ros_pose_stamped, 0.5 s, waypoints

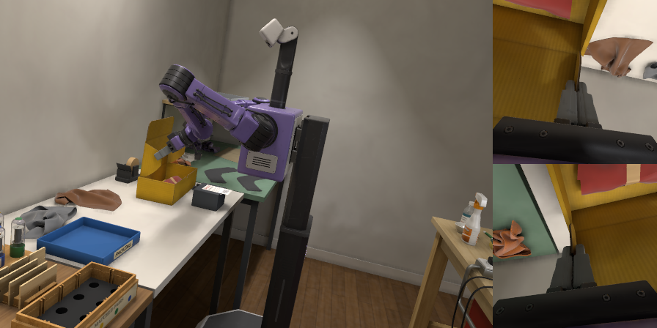R 500 -226 195, 46 2 -89, -4 100 0, 6. L 473 71 190, 73 6 -68, -8 100 0, 5. Base. Camera -161 1491 554, 19 -96 -22, -96 -23 17
right_pose: {position: {x: 0.5000, y: -0.2265, z: 0.1949}, orientation: {x: -0.021, y: 0.971, z: 0.007, w: 0.239}}
right_gripper: {position: 0.0064}
left_pose: {position: {x: 0.4728, y: 0.0711, z: 0.1904}, orientation: {x: -0.038, y: 0.915, z: 0.017, w: 0.402}}
left_gripper: {position: 0.0046}
base: {forward: 0.0000, left: 0.0000, turn_left: 0.000}

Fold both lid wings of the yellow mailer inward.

right_pose: {position: {x: 0.5002, y: -0.2203, z: 0.1947}, orientation: {x: 0.029, y: 0.971, z: -0.001, w: 0.239}}
right_gripper: {position: 0.0074}
left_pose: {position: {x: 0.4736, y: 0.0640, z: 0.1902}, orientation: {x: -0.087, y: 0.912, z: 0.034, w: 0.400}}
left_gripper: {position: 0.0072}
